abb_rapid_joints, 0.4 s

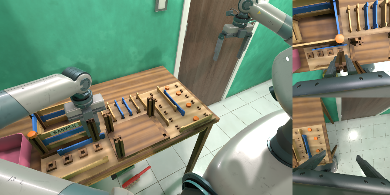R joints 106 72 -81 102 -80 112 -126, 506 -498 264, 0 0 -100, -37 -93 0, 128. L joints 117 49 -116 119 103 -77 59, 523 258 141, 0 0 -100, -9 -100 0, 30. Torso joints 628. Camera 61 303 713, 62 -40 -68, -54 -84 1
T_ROB_R: MoveAbsJ [105.7,72.2,-81.0,102.3,-79.6,112.2,-126.0], vmax, fine, tool0;
T_ROB_R: g_MoveTo 128.0;
T_ROB_L: MoveAbsJ [117.2,48.8,-116.4,118.9,102.7,-77.0,59.3], vmax, fine, tool0;
T_ROB_L: g_MoveTo 29.6;
Set_torso [628.0];

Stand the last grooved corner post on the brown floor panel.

T_ROB_R: MoveAbsJ [105.6,72.2,-81.0,102.3,-79.6,112.1,-126.0], vmax, fine, tool0;
T_ROB_L: MoveAbsJ [122.1,39.4,-111.5,121.5,110.8,-77.9,69.8], vmax, fine, tool0;
T_ROB_L: g_MoveTo 0.5;
